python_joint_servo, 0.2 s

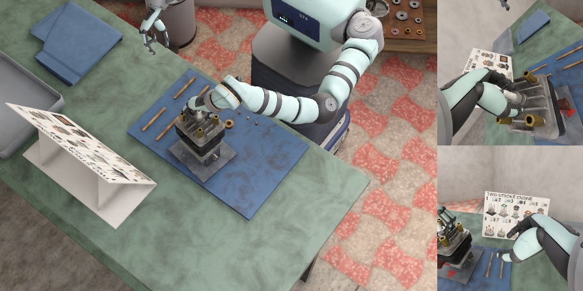R joints 131 97 -98 120 -105 57 -107, 527 -221 314, 19 59 -79, 95 -31 0, 19, tips 13 17 105, 13 61 106, 5 37 62. L joints 96 32 -41 68 114 -99 17, 607 -6 242, 0 0 -100, -40 92 0, 32, tips 12 -17 104, 20 -62 105, 6 -62 105. Torso joints 180. Base. Camera 1276 623 1719, -37 -31 -87, -62 79 -2
right.servo_j([2.291, 1.696, -1.707, 2.095, -1.834, 0.994, -1.868])
right.gripper.move(0.019)
right.move_thumb(0.013, 0.017, 0.105)
right.move_index(0.013, 0.061, 0.106)
right.move_middle(0.005, 0.037, 0.062)
left.servo_j([1.680, 0.551, -0.708, 1.182, 1.997, -1.726, 0.297])
left.gripper.move(0.032)
left.move_thumb(0.012, -0.017, 0.104)
left.move_index(0.020, -0.062, 0.105)
left.move_middle(0.006, -0.062, 0.105)
torso.move(0.180)
base.move(0.000, 0.000, 0.000)

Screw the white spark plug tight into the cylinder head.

right.servo_j([2.297, 1.699, -1.705, 2.093, -1.831, 1.000, -1.874])
right.gripper.move(0.020)
right.move_thumb(0.013, 0.018, 0.105)
left.servo_j([1.710, 0.615, -0.825, 1.370, 1.775, -1.680, 0.856])
left.gripper.move(0.033)
left.move_thumb(0.012, -0.016, 0.104)
left.move_index(0.020, -0.061, 0.105)
left.move_middle(0.005, -0.061, 0.105)
torso.move(0.178)
